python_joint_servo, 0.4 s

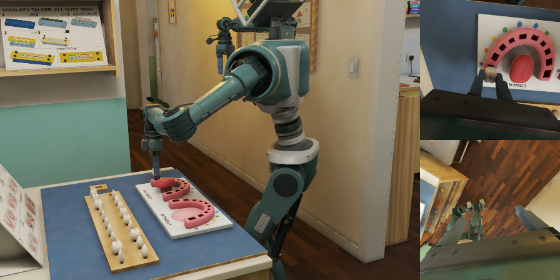R joints -5 116 23 119 -60 92 -144, 335 -345 1165, 0 0 -100, 0 -100 0, 110. L joints 47 56 -64 112 -115 87 86, 400 252 867, 1 -1 -100, -58 81 -1, 25. Torso joints 441. Base. Camera -327 1579 1371, 35 -90 -26, -93 -36 -2
right.servo_j([-0.092, 2.017, 0.403, 2.074, -1.041, 1.598, -2.519])
right.gripper.move(0.110)
left.servo_j([0.824, 0.974, -1.122, 1.947, -2.009, 1.523, 1.505])
left.gripper.move(0.025)
torso.move(0.441)
base.move(0.000, 0.000, 0.000)

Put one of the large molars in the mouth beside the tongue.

left.servo_j([0.796, 0.960, -1.138, 1.915, -2.041, 1.485, 1.494])
left.gripper.move(0.021)
